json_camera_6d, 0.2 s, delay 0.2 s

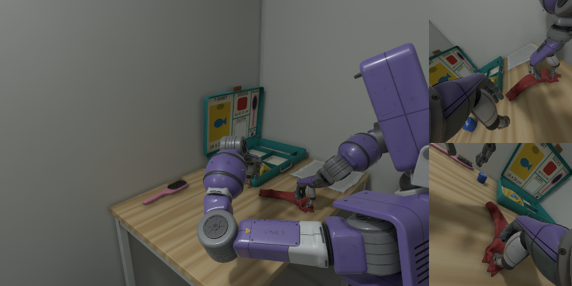R 342 230 1036, 0 93 37, -43 -33 84, 24, tips 16 31 122, 21 68 124, 4 73 125, -13 72 122. L 139 137 996, 10 88 47, -46 46 -76, 39, tips 15 -20 124, 21 -74 125, 4 -74 125, -13 -75 122. Base. Camera 581, -2 -94 -33
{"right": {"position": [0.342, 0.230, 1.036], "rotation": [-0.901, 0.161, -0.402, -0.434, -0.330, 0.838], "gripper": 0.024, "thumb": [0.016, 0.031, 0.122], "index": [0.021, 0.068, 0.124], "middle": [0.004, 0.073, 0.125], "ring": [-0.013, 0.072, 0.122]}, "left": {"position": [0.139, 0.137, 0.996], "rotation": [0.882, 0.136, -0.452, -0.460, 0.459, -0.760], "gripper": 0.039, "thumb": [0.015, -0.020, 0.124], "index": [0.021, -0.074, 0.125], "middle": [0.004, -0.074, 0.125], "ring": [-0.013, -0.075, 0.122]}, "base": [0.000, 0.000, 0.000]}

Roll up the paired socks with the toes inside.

{"right": {"position": [0.341, 0.231, 1.039], "rotation": [-0.901, 0.162, -0.402, -0.433, -0.333, 0.838], "gripper": 0.019, "thumb": [0.015, 0.032, 0.123], "index": [0.021, 0.065, 0.124], "middle": [0.004, 0.068, 0.125], "ring": [-0.013, 0.063, 0.122]}, "left": {"position": [0.139, 0.136, 0.996], "rotation": [0.882, 0.136, -0.452, -0.460, 0.458, -0.760], "gripper": 0.040, "thumb": [0.015, -0.020, 0.124], "index": [0.021, -0.073, 0.125], "middle": [0.004, -0.074, 0.125], "ring": [-0.012, -0.075, 0.122]}, "base": [0.000, 0.000, 0.000]}
